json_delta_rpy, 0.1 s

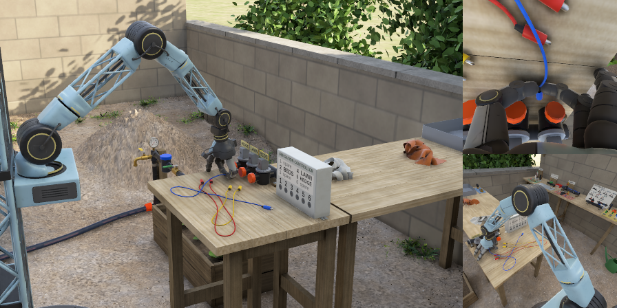R 793 207 9, 17 12 -98, -24 97 8, 3, tips 0 -15 158, 30 107 170, 0 12 160, -30 100 174. Camera 84 -1986 883, 30 90 -32, 95 -32 0

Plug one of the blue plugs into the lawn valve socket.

{"arm": {"position": {"x": 1.9, "y": -2.4, "z": 8.4}, "rotation": {"roll": 1.3, "pitch": 1.1, "yaw": -0.5}, "grip": 0.00, "ring": {"ring_x": 0.0, "ring_y": -1.1, "ring_z": 0.1}}}
